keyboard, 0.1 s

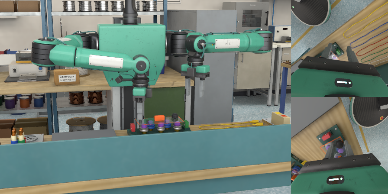R -20 422 1480, 0 100 0, 12 0 99, 33. L 206 351 1566, 0 100 -1, 83 0 -55, 50. Base. Camera 500, 0 23 97, 100 0 0

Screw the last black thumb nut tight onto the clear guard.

R> q12
